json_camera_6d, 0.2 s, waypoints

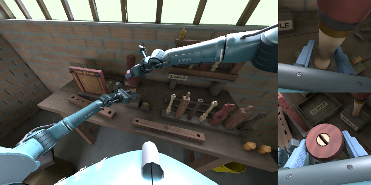R -40 -111 553, -55 12 83, 70 -47 53, 71. L -37 7 665, 70 -18 70, 67 50 -55, 42. Base. Camera 538, 0 -74 -67
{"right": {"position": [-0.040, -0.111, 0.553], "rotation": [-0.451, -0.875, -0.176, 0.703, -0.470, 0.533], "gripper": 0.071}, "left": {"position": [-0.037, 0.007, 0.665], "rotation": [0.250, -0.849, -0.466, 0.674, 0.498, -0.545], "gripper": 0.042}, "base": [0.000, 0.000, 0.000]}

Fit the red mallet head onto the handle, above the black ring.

{"right": {"position": [-0.040, -0.110, 0.553], "rotation": [-0.457, -0.874, -0.166, 0.703, -0.469, 0.535], "gripper": 0.089}, "left": {"position": [-0.037, 0.009, 0.666], "rotation": [0.253, -0.847, -0.467, 0.668, 0.502, -0.549], "gripper": 0.050}, "base": [0.000, 0.000, 0.000]}
